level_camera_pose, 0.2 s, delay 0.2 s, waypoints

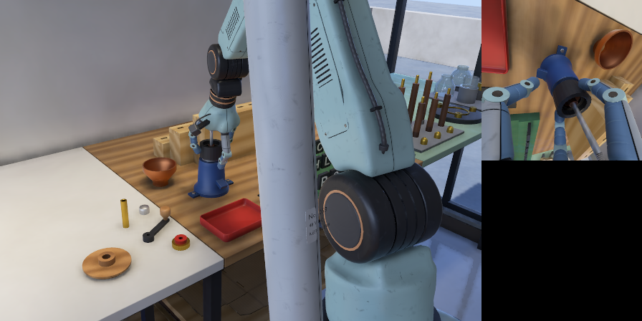R -53 434 994, -13 95 30, -40 -32 86, 67, tips 0 -47 146, 34 19 149, -35 16 149. Base. Camera 552, 1 42 91, 100 -3 0
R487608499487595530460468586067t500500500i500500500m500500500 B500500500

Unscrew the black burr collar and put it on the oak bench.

R489609500475595519424468557052t500499500i489496498m512499499
